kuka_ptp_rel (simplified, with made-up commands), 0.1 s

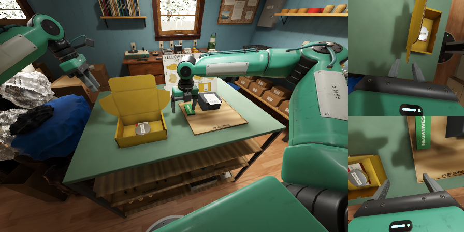R joints 118 47 -113 109 105 -82 64, 554 -235 126, 4 0 -100, -12 -99 0, 94. L joints 100 27 -76 69 107 -101 -48, 685 134 249, -7 -29 -96, -99 9 4, 35. Torso joints 530. Base. Head -20 41. Camera 134 -30 489, 70 -26 -66, -34 -94 0

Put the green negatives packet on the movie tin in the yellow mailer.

R: PTP_REL {A1 -0.35, A2 0.72, A3 -0.41, A4 -2.22, A5 -1.88, A6 0.47, A7 -1.48}
L: PTP_REL {A1 -0.09, A2 0.03, A3 -0.02, A4 0.07, A5 -0.04, A6 0.08, A7 -0.01}
SET_torso({t1 1.0})
